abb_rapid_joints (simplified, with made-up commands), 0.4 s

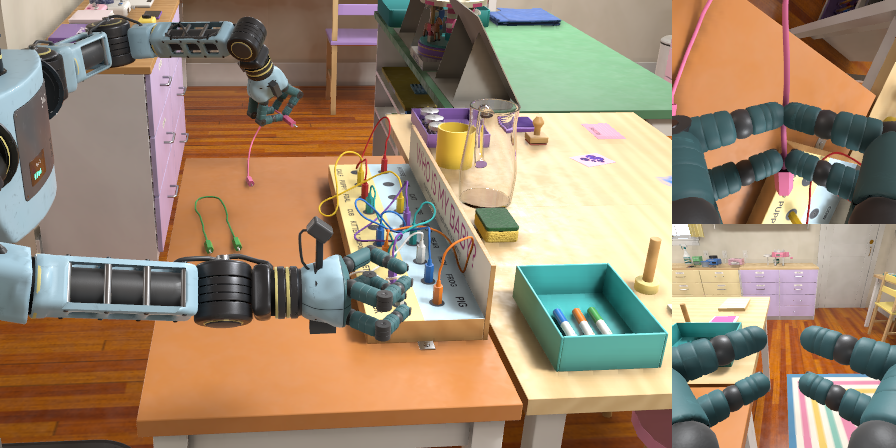R joints 110 84 -122 99 -40 -20 -139, 643 -458 226, 100 0 0, 0 -100 1, 19, tips 19 -18 109, 19 18 109, -19 18 109, -19 -18 109. L joints 92 77 -86 102 62 -88 -126, 518 479 135, 31 39 -86, 79 40 47, 0, tips 19 6 109, 19 -7 109, -19 -8 108, -19 8 108. Torso joints 561. Base. Camera 461 -1283 696, 9 90 -42, 100 -9 2
T_ROB_R: MoveAbsJ [110.0,83.6,-122.4,99.1,-39.7,-19.8,-138.8], v10, fine, tool0;
T_ROB_R: g_MoveTo 19.0;
T_ROB_R: Set_thumb [18.6,-17.6,109.5];
T_ROB_R: Set_index [18.6,17.6,109.0];
T_ROB_R: Set_middle [-18.6,17.8,109.1];
T_ROB_R: Set_ring [-18.6,-17.9,109.1];
T_ROB_L: MoveAbsJ [91.9,76.5,-85.7,101.7,62.3,-88.5,-126.1], v10, fine, tool0;
T_ROB_L: g_MoveTo 0.0;
T_ROB_L: Set_thumb [18.6,5.8,108.7];
T_ROB_L: Set_index [18.6,-6.6,108.8];
T_ROB_L: Set_middle [-18.6,-8.3,107.9];
T_ROB_L: Set_ring [-18.6,8.4,108.0];
Set_torso [560.9];
Set_base [0.0,0.0,0.0];

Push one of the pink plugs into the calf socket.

T_ROB_R: MoveAbsJ [109.8,83.6,-122.4,99.1,-40.1,-19.9,-138.5], v10, fine, tool0;
T_ROB_R: g_MoveTo 18.7;
T_ROB_R: Set_index [18.6,17.4,108.9];
T_ROB_R: Set_middle [-18.6,18.0,109.1];
T_ROB_R: Set_ring [-18.6,-18.6,109.4];
T_ROB_L: MoveAbsJ [94.0,76.1,-91.2,114.0,40.1,-82.4,-132.9], v150, fine, tool0;
T_ROB_L: Set_thumb [18.6,2.7,107.7];
T_ROB_L: Set_index [18.6,-2.6,106.8];
T_ROB_L: Set_middle [-18.6,-6.2,106.7];
T_ROB_L: Set_ring [-18.6,6.3,106.8];
Set_torso [562.1];
